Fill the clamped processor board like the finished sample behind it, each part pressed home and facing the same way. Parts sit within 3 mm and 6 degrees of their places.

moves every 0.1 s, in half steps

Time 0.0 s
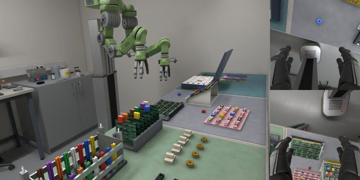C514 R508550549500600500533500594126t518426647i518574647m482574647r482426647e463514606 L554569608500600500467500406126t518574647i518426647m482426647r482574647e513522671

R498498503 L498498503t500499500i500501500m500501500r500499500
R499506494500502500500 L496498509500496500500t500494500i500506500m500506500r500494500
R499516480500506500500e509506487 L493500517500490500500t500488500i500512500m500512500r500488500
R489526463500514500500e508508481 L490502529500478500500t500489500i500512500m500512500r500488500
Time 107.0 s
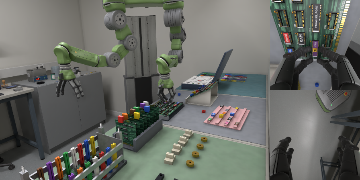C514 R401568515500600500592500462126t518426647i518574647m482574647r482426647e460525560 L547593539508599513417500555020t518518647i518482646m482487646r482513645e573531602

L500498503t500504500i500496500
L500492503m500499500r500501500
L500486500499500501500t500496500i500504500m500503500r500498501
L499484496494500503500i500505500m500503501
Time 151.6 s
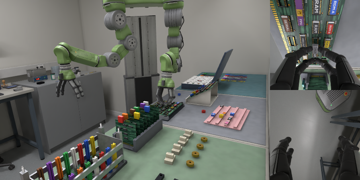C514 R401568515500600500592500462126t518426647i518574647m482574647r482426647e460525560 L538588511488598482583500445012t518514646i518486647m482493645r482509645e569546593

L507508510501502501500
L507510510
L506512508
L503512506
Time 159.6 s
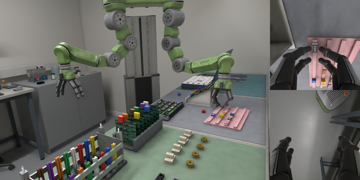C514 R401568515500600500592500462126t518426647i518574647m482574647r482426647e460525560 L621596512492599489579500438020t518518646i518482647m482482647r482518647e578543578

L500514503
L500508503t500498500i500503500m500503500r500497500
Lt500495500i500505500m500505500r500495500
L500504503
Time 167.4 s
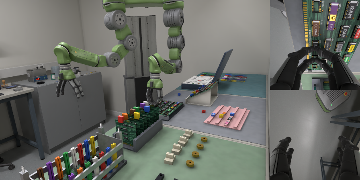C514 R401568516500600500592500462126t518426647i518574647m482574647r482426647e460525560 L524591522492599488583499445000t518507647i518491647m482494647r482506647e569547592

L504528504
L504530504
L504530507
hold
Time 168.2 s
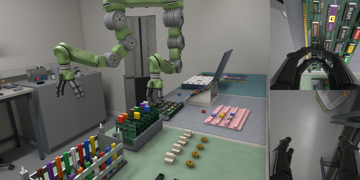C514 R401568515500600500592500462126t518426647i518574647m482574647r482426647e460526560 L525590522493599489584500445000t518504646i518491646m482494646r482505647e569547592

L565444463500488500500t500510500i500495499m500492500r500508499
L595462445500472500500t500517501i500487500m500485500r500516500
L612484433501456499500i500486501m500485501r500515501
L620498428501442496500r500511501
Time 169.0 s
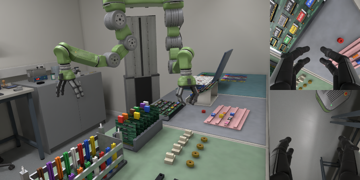C514 R401568515500600500592500462126t518426647i518574647m482574647r482426647e460525560 L571583494503599489599498514028t518522647i518478646m482478647r482522647e568546577

L623498433494432494500
L622498435493432496500
L620498436493432496500
L616504440490436496500
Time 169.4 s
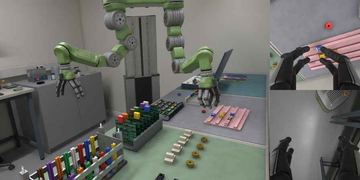C514 R401568515500600500592500462126t518426647i518574647m482574647r482426647e460525560 L596584481511599488581498559028t518522647i518478646m482478647r482522647e573543563

L603510448490442496500
L572522465492456497500
L538528482494472497500
L516520496497486497500
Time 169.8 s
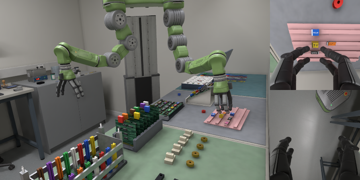C514 R401568515500600500592500462126t518426647i518574647m482574647r482426647e460525560 L609589474516598488562499579028t518522647i518478646m482478647r482522647e578540555

hold
hold
L499500501
hold
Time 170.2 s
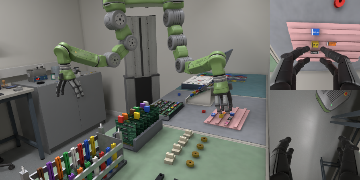C514 R401568515500600500592500462126t518426647i518574647m482574647r482426647e460525560 L609589474517598488561499579028t518522647i518478646m482478647r482522647e578540555

hold
hold
hold
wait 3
L501512501
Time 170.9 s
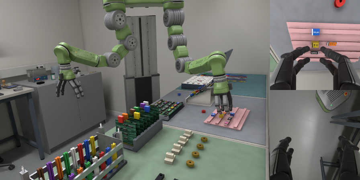C514 R401568515500600500592500462126t518426647i518574647m482574647r482426647e460525560 L609589474517598488561499579028t518522647i518478646m482478647r482522647e578540555

L501526501
L501528504499500501500
L500520503
L500514503
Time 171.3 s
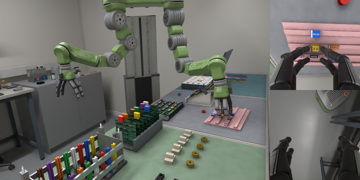C514 R401568515500600500592500462126t518426647i518574647m482574647r482426647e460525560 L609594474516598487561500579028t518522647i518478646m482478647r482522647e578541556

L500508503t500497500i500502500m500504500r500497500
Lt500495500i500505500m500506500r500495500
Lt500495500r500495500
Li500504500r500496500
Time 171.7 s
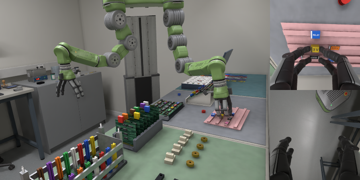C514 R401568515500600500592500462126t518426647i518574647m482574647r482426647e460525560 L609595474516598487561500579021t518518647i518481646m482482647r482518647e578541556

Lt500497499i500504499m500505498r500495498
Lt500494498i500508497m500509497r500492497
L501500501
L501488501t500494498r500494498
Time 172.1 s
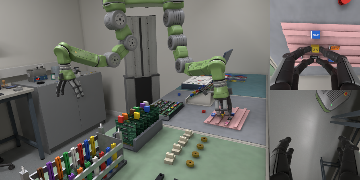C514 R401568515500600500592500462126t518426647i518574647m482574647r482426647e460525560 L609595474516598487561500579018t518517646i518483646m482491644r482511644e578541556

L499472501i500508498m500503499
L487456507501506499500t500496499i500505499m500499501r500501501
L472448514503512500500i500504499m500497501r500503501
L446456523506528500500
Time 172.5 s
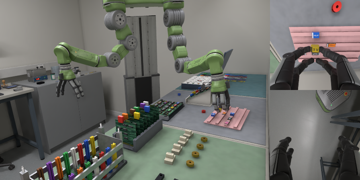C514 R401568515500600500592500462126t518426647i518574647m482574647r482426647e460525560 L605586476516598487566499575018t518517647i518482646m482490645r482511645e577541556

L421474531511546500500
L405490535514566500500t500497499
L401498537518582501500i500504499m500499500r500501501
L400502538520594503500
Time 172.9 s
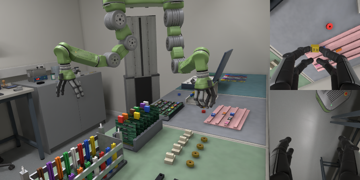C514 R401568515500600500592500462126t518426647i518574647m482574647r482426647e460525560 L585584483510599492594493533019t518516647i518482646m482489645r482512645e571542562

L398502540518600504500
L398502543514602506500
L397502547513602507500t500498499
L398500548511602508500i500503499
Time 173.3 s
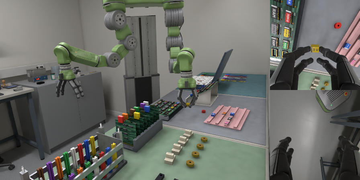C514 R401568515500600500592500462126t518426647i518574647m482574647r482426647e460525560 L563584492503600497592496461019t518517647i518482646m482488645r482513646e567543567

L398500551511602511500m500499500r500501500
L402500552507600513500t500496499i500505498m500501500r500499499
L405500555506600514500t500495499i500508498m500504499r500496499
L407498557503602517500t500494498i500509497r500495498
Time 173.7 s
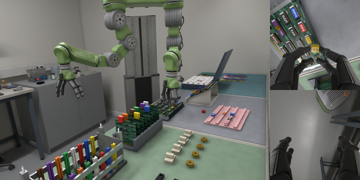C514 R401568515500600500592500462126t518426647i518574647m482574647r482426647e460525560 L542584502495600503542505409018t518516647i518482646m482490645r482511645e564542572

L408496558501602518500m500504499
L411496558499600518500t500495498i500506498m500501500r500499500
L418498557497594517500t500496499i500505499m500498501r500502501
L428502550497582517500t500497499i500504499m500497501r500504501
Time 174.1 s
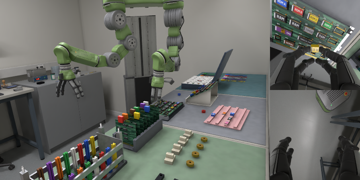C514 R401568515500600500592500462126t518426647i518574647m482574647r482426647e460525560 L526584513488599508480506402018t518516647i518482646m482492644r482509644e562541577

L441506543497568517500t500498499m500496501r500504501
L460512528496546513500i500503499
L480514517497528508500r500502501
L493510507499512504500
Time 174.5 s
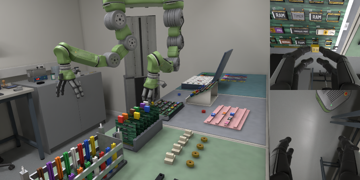C514 R401568515500600500592500462126t518426647i518574647m482574647r482426647e460525560 L516586519483598512445500417019t518517646i518482647m482488645r482513645e562542579

Lt500496499i500506498m500502499r500498499
Lr500498499
hold
Lm500501500
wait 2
Lt500497499i500504499m500499501r500501501
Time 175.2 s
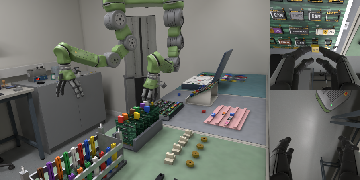C514 R401568515500600500592500462126t518426647i518574647m482574647r482426647e460525560 L516587519483598511445500417018t518516647i518482646m482490645r482511645e562542579

Lm500498501
Lt500498500r500502501
Li500503499m500498500
hold
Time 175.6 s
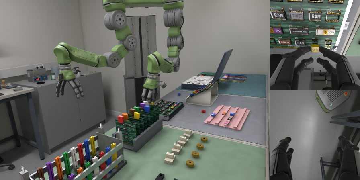C514 R401568515500600500592500462126t518426647i518574647m482574647r482426647e460525560 L516587519483598511445500417019t518517647i518482647m482488646r482513646e562542579

Lr500501500
Li500502499
Lr500501500
Lt500498499
hold
Lm500499501
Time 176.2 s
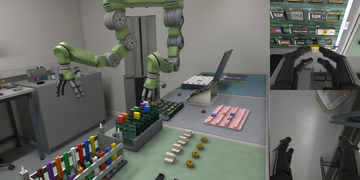C514 R401568515500600500592500462126t518426647i518574647m482574647r482426647e460525560 L516587519483598511445500417019t518517647i518481646m482487645r482514646e562542579

hold
L504502501
L507504499i500503500
L507508499
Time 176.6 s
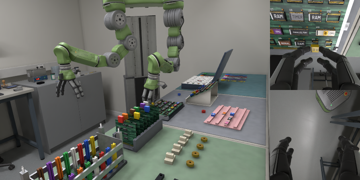C514 R401568515500600500592500462126t518426647i518574647m482574647r482426647e460525560 L517587519483598511445500417019t518517647i518481647m482486646r482514646e562542579

L504510499
L503510500
L501508501
L501506501
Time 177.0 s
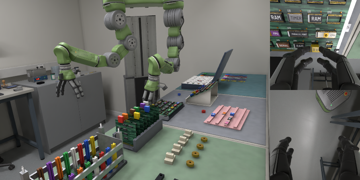C514 R401568515500600500592500462126t518426647i518574647m482574647r482426647e460525560 L517590519483598512445500417019t518517647i518481647m482486646r482514646e562542579

L501504501i500502499
L501502501t500499500i500501500
L503502503t500501500i500499500m500499500
Lt500502500i500499500m500498500r500502500
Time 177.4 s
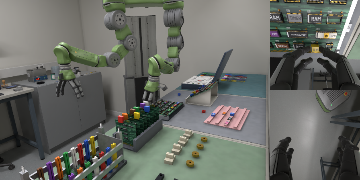C514 R401568515500600500592500462126t518426647i518574647m482574647r482426647e460525560 L517591519483598512445500417021t518517647i518480647m482486646r482514646e562543579

Lt500502500i500498500m500497500r500503500
Lt500503500i500497500m500497500r500504500
Lt500504500i500496500m500494500r500505500
Li500499499r500505500
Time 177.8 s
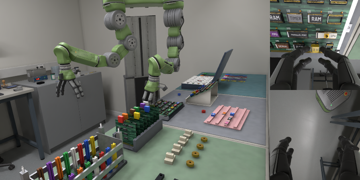C514 R401568515500600500592500462126t518426647i518574647m482574647r482426647e460525560 L517591519483598511445500417028t518521647i518477647m482481646r482519646e562543579

hold
Lm500498500r500502501
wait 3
L500490503
L500480503t500496500i500502500m500503500r500497500
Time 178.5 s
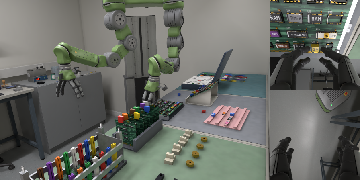C514 R401568515500600500592500462126t518426647i518574647m482574647r482426647e460525560 L517590519483598511445500417028t518522647i518478646m482479646r482522647e562543579

L500478503t500494500i500504500m500505500r500495500
L500480503r500495499
L500488503t500494499i500504500m500505500r500494499
L501494504t500494499i500504500m500505500r500495500
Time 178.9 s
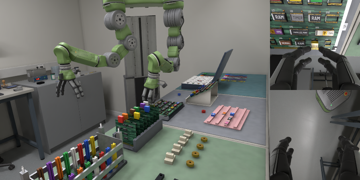C514 R401568515500600500592500462126t518426647i518574647m482574647r482426647e460525560 L516586519483598511445500417018t518516647i518482646m482483647r482517646e562542578

L501500504t500494500i500504500m500505500
L501502504i500504500m500505500r500496500
L500506503t500496500i500504500m500505500r500495500
L500510503t500495500i500504500m500505500r500495500
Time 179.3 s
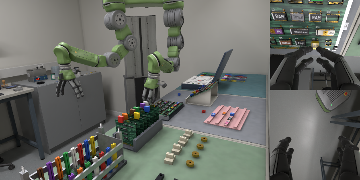C514 R401568515500600500592500462126t518426647i518574647m482574647r482426647e460525560 L516587519483598511445500417007t518510647i518486646m482489647r482512646e562542579

L501512504t500495500i500504500m500505500r500495500
L503514506t500496500i500504500m500505500r500495500
L504520507i500504501m500504500r500495500
L504524507
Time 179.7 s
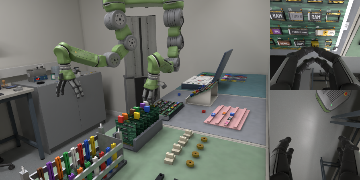C514 R401568515500600500592500462126t518426647i518574647m482574647r482426647e460525560 L516588519483598510445499417000t518504646i518491646m482493647r482507647e562542579

L506530508i500503501
L506534508i500504501
L506536508
hold
